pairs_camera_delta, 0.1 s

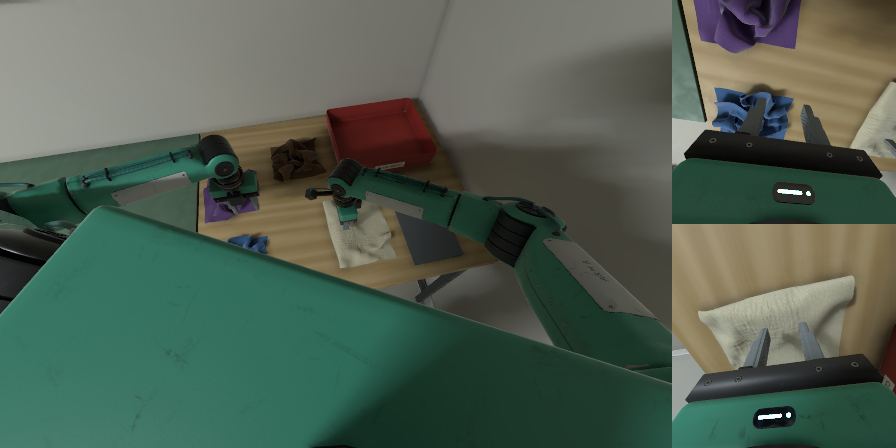R 24 -14 819, 0 46 89, -20 -87 45, 41. L -258 -48 758, -1 47 88, 98 -17 10, 50. Base. Head 18 62. Camera 778, 0 -47 -88

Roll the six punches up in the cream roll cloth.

R: position x=+0 y=+4 z=+8 | L: position x=+0 y=+0 z=+0 | head pan=-0.1 tilt=+0.0
